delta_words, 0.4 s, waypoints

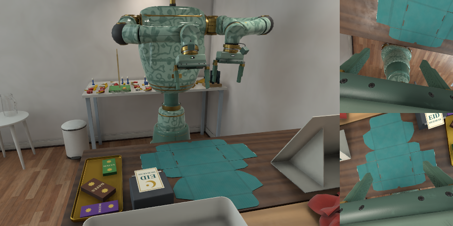R 90 198 853, 8 92 -38, -98 0 -21, 110. L 256 200 994, -6 100 -2, -98 -6 -20, 110. Base. Camera 518, 0 34 94, 100 0 0

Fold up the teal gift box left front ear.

R right 1 down 104 tipaway 0 L down 105 near 2 tipaway 0 B500500500
